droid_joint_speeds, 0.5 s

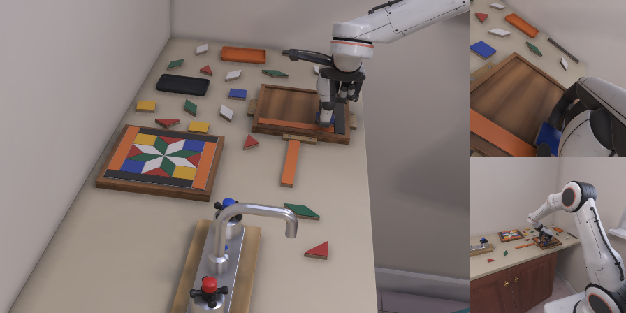R joints -16 30 92 -63 76 91, 677 40 27, 2 1 -100, 25 -97 0, 21, tips 24 38 155, 24 96 157, 9 64 89, -14 60 80, -31 59 72. Torso joints 495. Base. Camera 395 1387 768, 29 -79 -54, -92 -39 7

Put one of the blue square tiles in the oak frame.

[-0.01, -0.01, 0.03, 0.00, -0.02, 0.03, 0.86, -0.002, -0.031, 0.011, -0.004, 0.028, 0.010, 0.000, 0.000, 0.000, 0.000, 0.000, 0.000, 0.000, 0.000, 0.000, 0.000, 0.000, 0.000, 0.000]
